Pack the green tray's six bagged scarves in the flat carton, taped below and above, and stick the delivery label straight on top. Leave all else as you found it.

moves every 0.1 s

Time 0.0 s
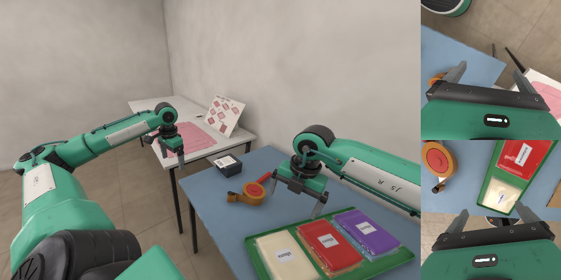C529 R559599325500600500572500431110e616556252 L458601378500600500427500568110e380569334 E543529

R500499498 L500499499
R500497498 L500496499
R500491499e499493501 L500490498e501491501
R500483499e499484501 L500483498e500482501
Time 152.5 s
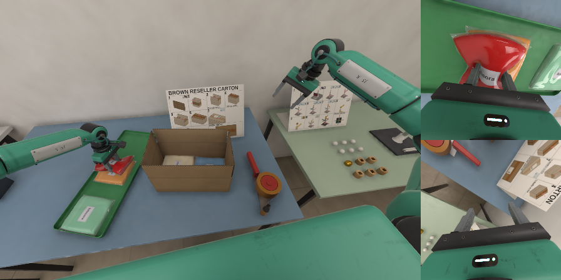C549 R577596387472595514423470556080e637565301 L380665348497599488483488402044e353570275 E489549

L499504497498500500490
L499504498498500500490
L499504497499500500490
L499504497499500500490
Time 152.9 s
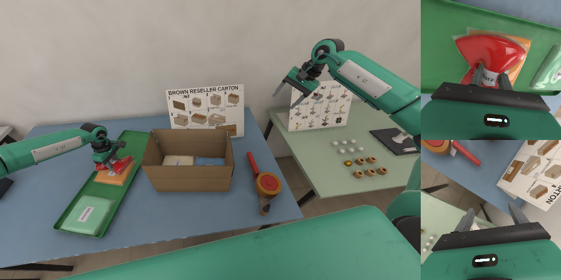C549 R577596387472595513423470556080e637564301 L380665348498599488483488402032e353570275 E489549

L498504496498500501490
L499504496498500501490
L499504496498500500490
L498504496498500500490
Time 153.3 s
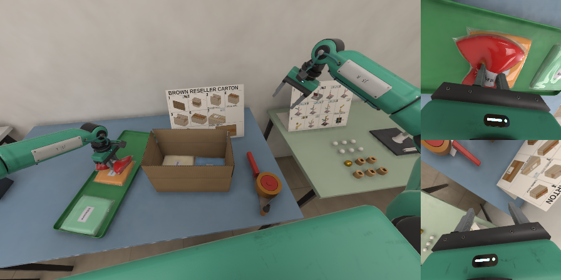C549 R577596387472595513423470556080e637564301 L380665348498599488483487402022e353570275 E489549

L498504496498500500490
L499504496498500500490
L499504495498499500491
L499504495498499501491
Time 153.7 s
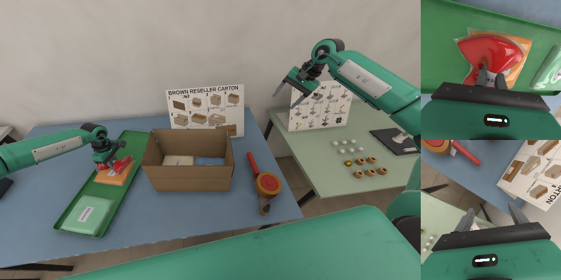C549 R577596387472595513423470556080e637564301 L380665348498599487484487402016e353570275 E489549

L498504495499500501491
L498503496499500500492
L498503496498500500492
L499504496498500500492
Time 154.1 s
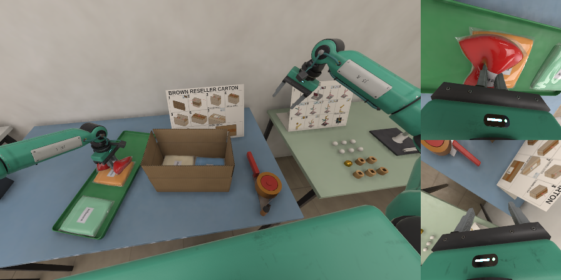C549 R577596387472595513423470556080e637564301 L380665348498599488483487402014e353570275 E489549

L499504496498500500493
L499504496498500500493
L499504496498500501493
hold
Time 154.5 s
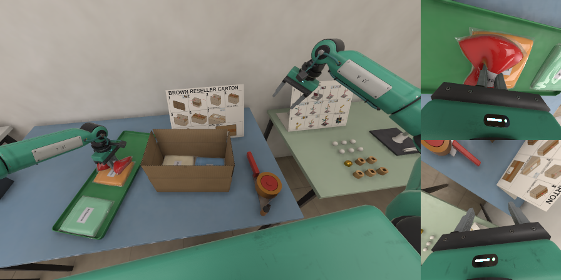C549 R577596387472595513423470556080e637564301 L380665348497599487483487402014e353570275 E489549

hold
L498494495
L498482494
L498470494
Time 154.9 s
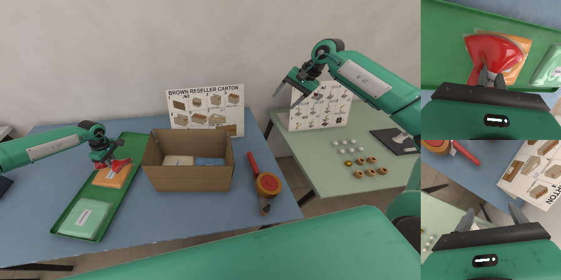C549 R577596387472595513423470556080e638564300 L380660347497599487484486402014e352568273 E489549

L499460495
L499449497
L501442497
L503439497501500499500e494475492
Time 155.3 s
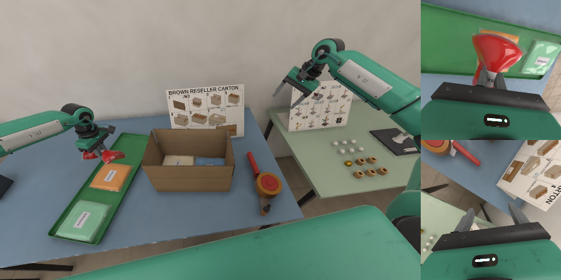C549 R577596387472595513423470556080e638564300 L380638346497599486484486402014e349560269 E489549

Re498498503 L508442497502500499500e496476494
L522448499505500498500e498479496
L538456500508500498500
L546459502510500497500
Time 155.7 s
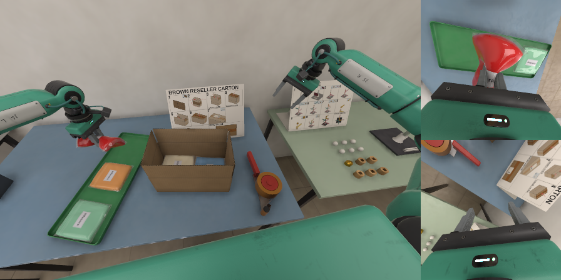C549 R577596387473595513423470556080e638564300 L391616346499600496483496401014e347550266 E489549

L548461502511500496500
L548462501511500496500
L548461501511500495500
L549461501511499495500
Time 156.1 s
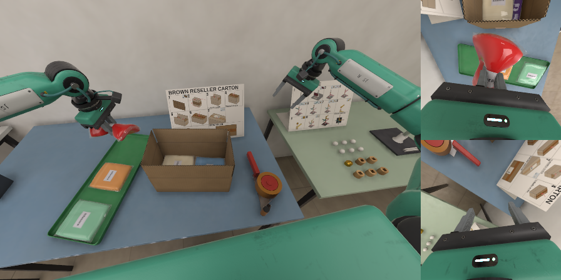C549 R577596387473595513423470556080e638564300 L412600347506599513484513402014e348545268 E489549

L549461501511499494500e509485512
L551464501510499494500
L552469500508499493500
L556483499504499493500
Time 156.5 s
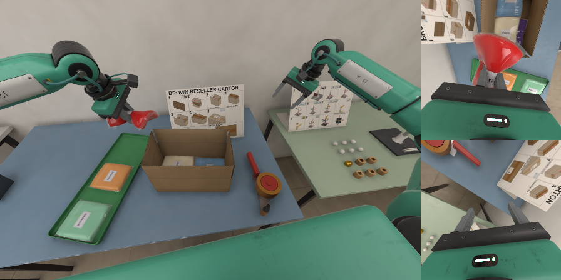C549 R577596387473595513423470556080e638564301 L435586347514596526488528405014e353540274 E489549

L559496499501499493500
L560506498499499494500e528499534
Re498505502 L560509498497498494500e532500535
L560510497496497494500e535502535
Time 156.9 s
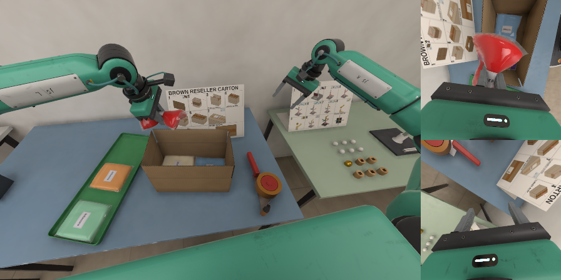C549 R577596387472595513423470556080e638564300 L462589347522595523493525403014e365539288 E489549

L560510497497497495500
L559510497497497496500
L555509497497497497500
L533505497
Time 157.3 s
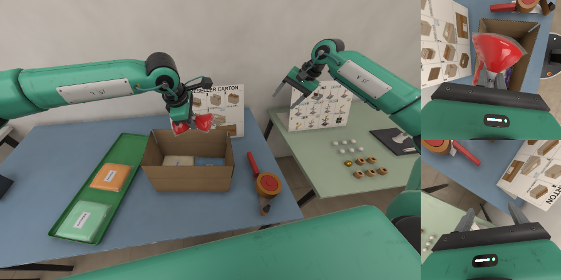C549 R577596387472595513423470556080e637565300 L486593346526595519498520402014e382540302 E489549

L510501498
hold
hold
hold
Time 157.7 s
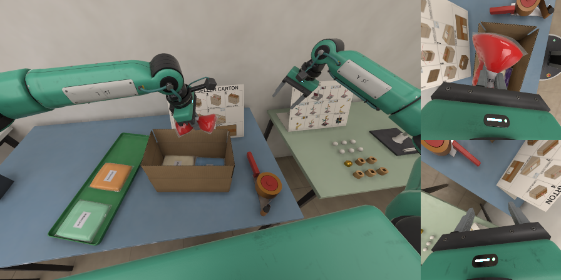C549 R577596387473595514423470556080e638565301 L487594346526595520498521402014e384541304 E489549

hold
hold
hold
hold
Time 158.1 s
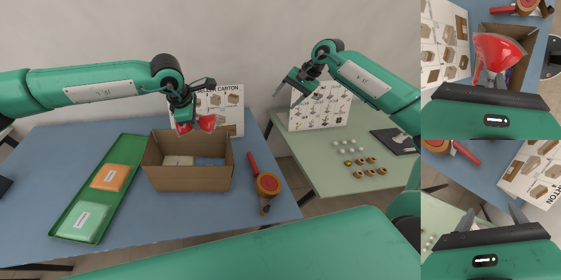C549 R577596387472595513423470556080e637565300 L487594346526595520498521402014e384541303 E489549

L499499498
hold
hold
hold
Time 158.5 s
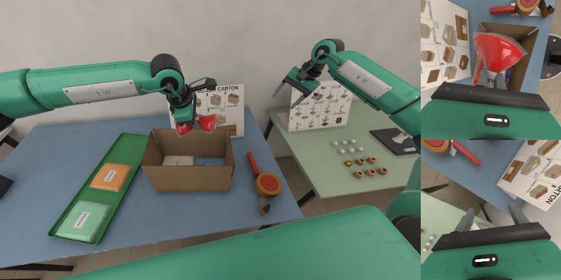C549 R577596387472595513423470556080e637565300 L487594346526595520498521402014e384541303 E489549

hold
hold
hold
hold
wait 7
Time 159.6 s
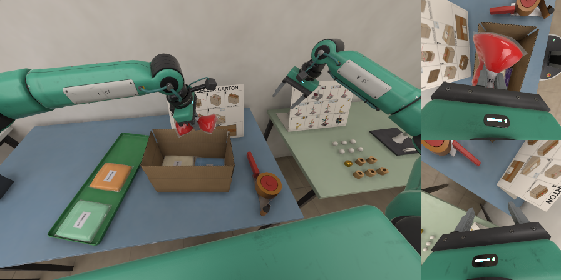C549 R577596387472595513423470556080e637565300 L487594346526595520498521402014e384541303 E489549

hold
hold
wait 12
L499520499
L500541499
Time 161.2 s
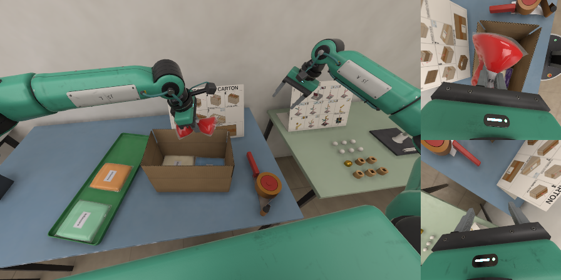C549 R577596387472595514423470556080e637565301 L487600346526595520498521402014e384542304 E489549

L500551499
L500550499e502525503
L501550498
L503548498
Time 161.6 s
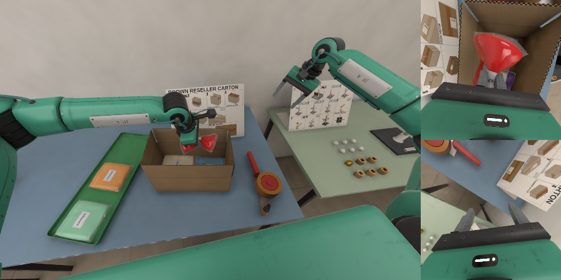C549 R577595387472595513423470556080e637565300 L488621346526595519498521402014e385553305 E489549

L507548498
L511548498
L512547498
L511544498
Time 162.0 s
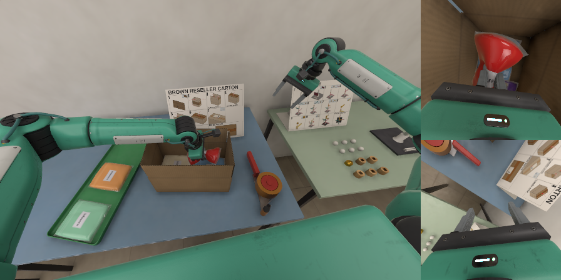C549 R577596387472595513423470556080e637565300 L492642345526595519498521402014e391566307 E489549

L508536497
L505530495e510517501
L504527494e508514500
L502525495500500500540
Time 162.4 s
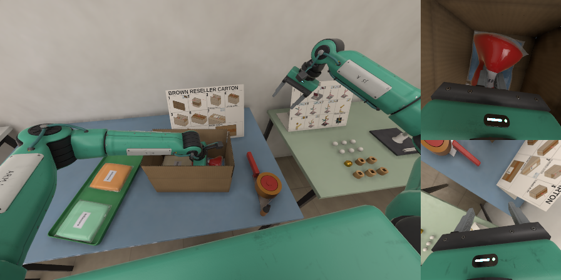C549 R577596387472595513423470556080e637565300 L495657344526595519498521402014e395575308 E489549

L501515495497500500540
L500503497494500500540
L499498497492500500515
L499497496492500500540
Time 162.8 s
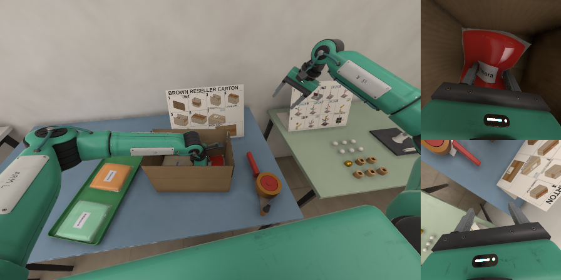C549 R577597387472595513423470556080e637565300 L495659342525596511498511401069e397577308 E489549

L500498497495500499540
L500498498499500499525
L499499499500500500500
L499496499
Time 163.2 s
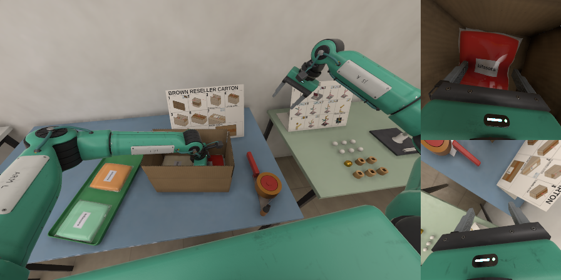C549 R577596387472595513423470556080e637565300 L495659342526596508498509400104e397578308 E489549

L498485499
L497470499
L496455499
L496445499
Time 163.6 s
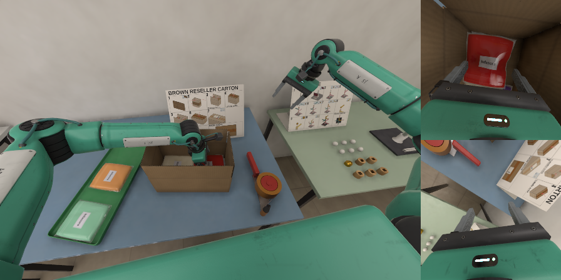C549 R577596387472595513423470556080e637565300 L494644342526596508498509400104e394571308 E489549

L496441499e492465501
L496445499
L497465499
hold
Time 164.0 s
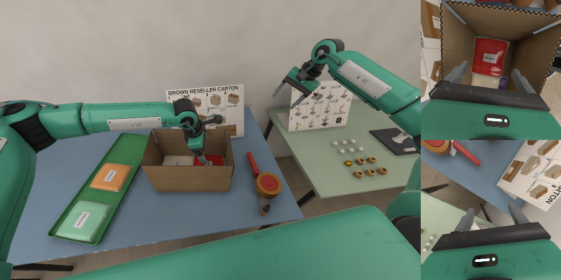C549 R577596387472595513423470556080e637565301 L493626342526596508498509400104e391559308 E489549

hold
hold
L498475499
L495450499500500500506
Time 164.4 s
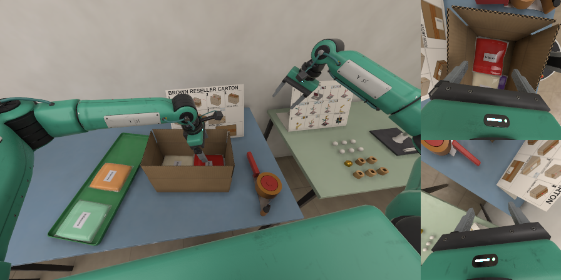C549 R577596387472595513423470556080e637565300 L492619343526596508498509400104e391557308 E489549

L487442498502501501500
L478451497503502501500
L461466496505503502500
L446481495507505502500e458487471
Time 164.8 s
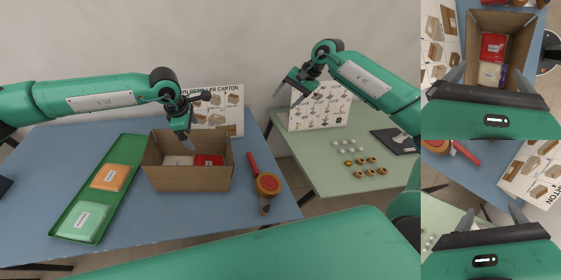C549 R577596387472595513423470556080e637565300 L480601342524596513494515401110e381546303 E489549

L439488495509505503500
L439488494509504503500
L440488494508503503500
L440489495507502503500
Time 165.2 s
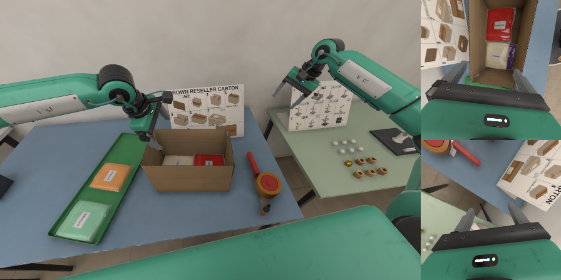C549 R577596387472595513423470556080e637565301 L454596340522595524488527404110e361543286 E489549

L440492495507501503500e463502454
L441498494506500503500e468502454
L445515493502499503500
L451532493497499503500
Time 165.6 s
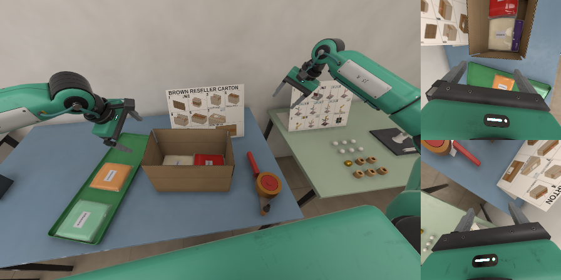C549 R577596387472595514423470556080e638565301 L429599338518594529487532406110e347545266 E489549

L455541494495500503500
L457543494494500503500
L457544493494499504500
L457543493494499504500e494512486
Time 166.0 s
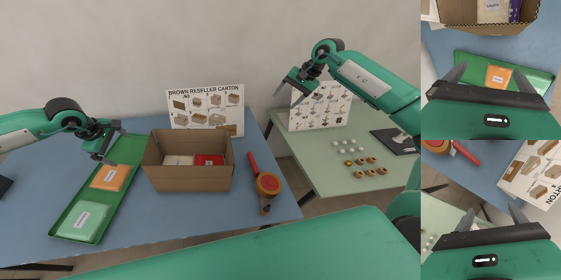C549 R577596387472595513423470556080e638565301 L410618336513597521486523404110e342553256 E489549

L457543492495500504500e495509487
L457543493495500504500
L457543493495500505500
L456542493495500505500
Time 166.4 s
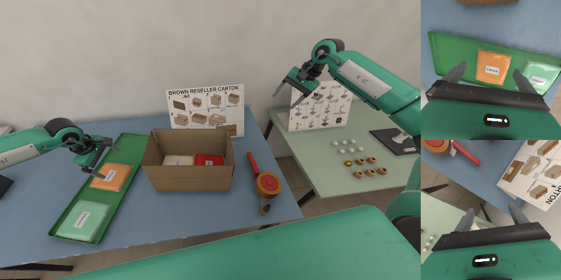C549 R577596387473595513423470556080e638565301 L392638334507599513484514402110e340558250 E489549

L456543493494501505500
L460539494495501505500
L476524496
L492507498499500502500
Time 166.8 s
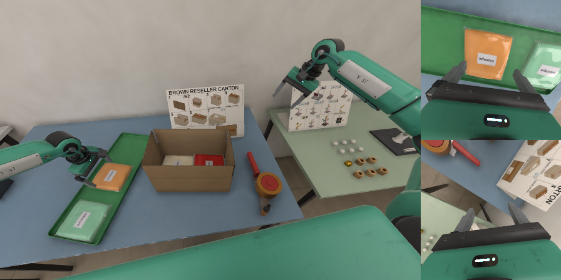C549 R577596387473595513423470556080e638565301 L378651332502600507483507402110e340562249 E489549

L500499498500500501500
L501498499
L500502499
L499518500e503504508
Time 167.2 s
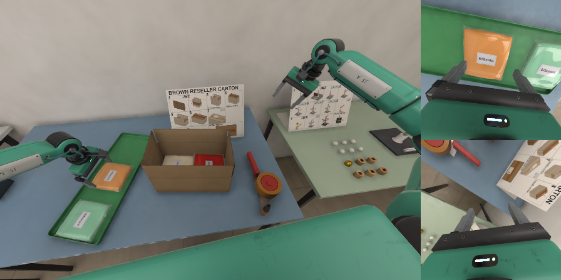C549 R577596387472595513423470556080e638565301 L378653332501600507483507402110e340563249 E489549

L499534500500499500500e505510512
L499537499e506513513
L499532499
L499526499
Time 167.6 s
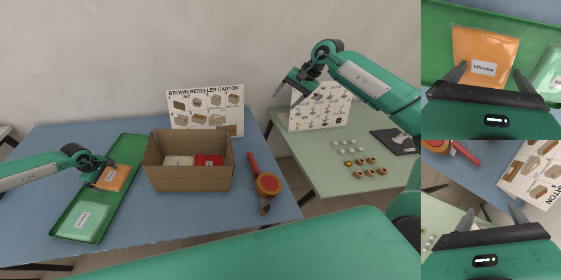C549 R577597387473595513423470556080e638565301 L378668332501600507483507402110e342567253 E489549

L499521498
L500514498
L500508499499500500478
L500507502
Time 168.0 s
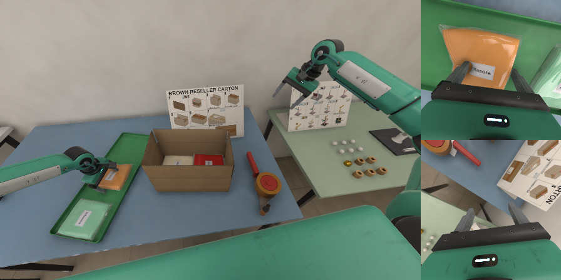C549 R577597387472595514423470556080e637565301 L377671333501600509483509402090e342570255 E489549

L501507506498499500465
L501506509
L501506508498500500490
L501506509498500500490
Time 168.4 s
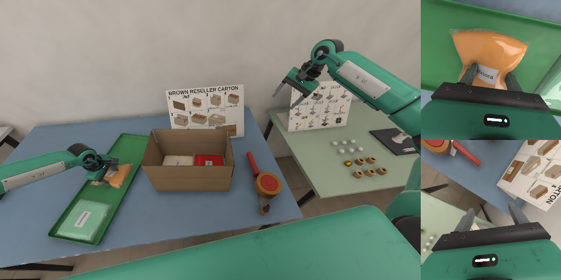C549 R577597387472595513423470556080e637565301 L378671338502600509484509402060e343570258 E489549

L501506509498500500490
L501506508498500501490
L501506507498500501490
L500506504497500500490
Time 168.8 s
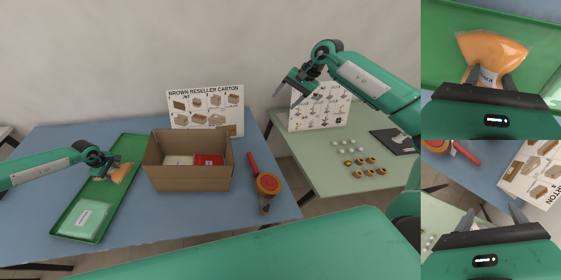C549 R577597387472595514423470556080e637565301 L379671342501600509484509402044e345571262 E489549

L499506500497500500490
L500506498498500500490
L500507497498500500490
L499507497498500500490
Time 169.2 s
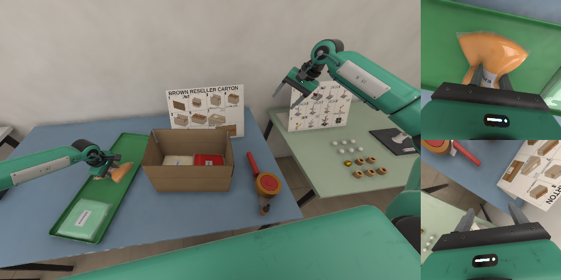C549 R577597387472595513423470556080e637565301 L379671342502600509484509402031e345571262 E489549

L499507497498500501490
L499507496498500501490
L499507496497500500490
L499507495497500500490
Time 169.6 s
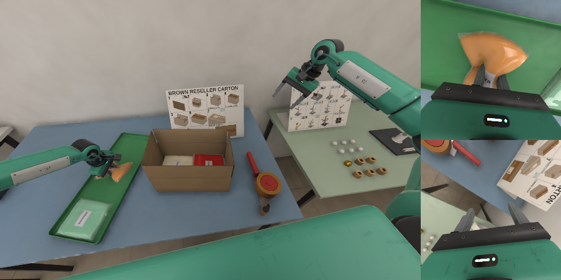C549 R577597387472595513423470556080e637565301 L379671343501600509484509402023e345571262 E489549

L499507495497500500490
L499507495497500500490
L499507494497500500490
L499507494497500500490
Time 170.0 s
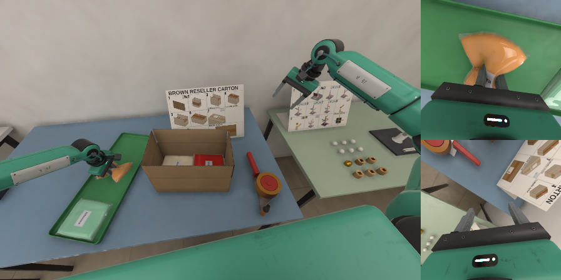C549 R577597387472595513423470556080e637565301 L379671342501600509484509402018e345571262 E489549

L499507494497500500491
L499507494497500501491
L499507495497500501491
L499507495497500500492
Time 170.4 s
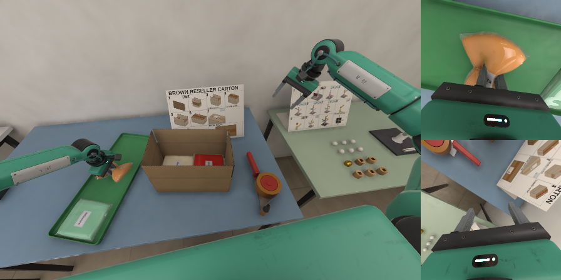C549 R577597387472595513423470556080e637565301 L379671342501600509484509402017e345571262 E489549

L499508495497500500492
L499508494498500500492
L499505494
L498496493
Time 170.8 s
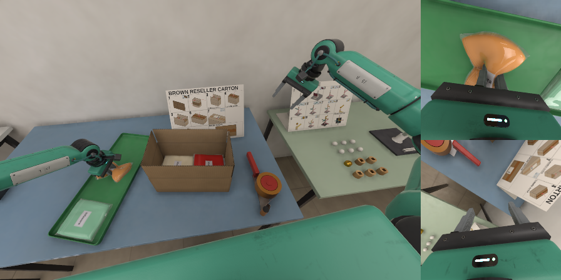C549 R577597387472595513423470556080e637565301 L379670342501600509484510402016e345571262 E489549

L498485493
L499470495
L500457496e495480495
L500446496
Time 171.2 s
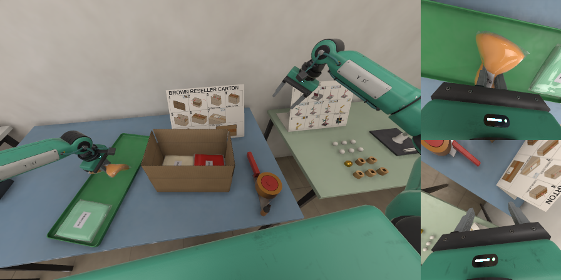C549 R577596387473595513423470556080e638565301 L379656340501600507484507402015e343565258 E489549

L500440496
L503438497
L509441498501500499500
L522445501503499499500
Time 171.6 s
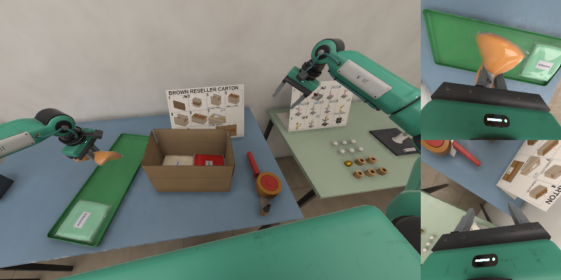C549 R577596387473595513423470556080e638565301 L382630340502600509485509402015e341557253 E489549

L535449503505498498500e502483505
L541452504507498498500e504482509
L542453504507498498500
L542453504507498498500
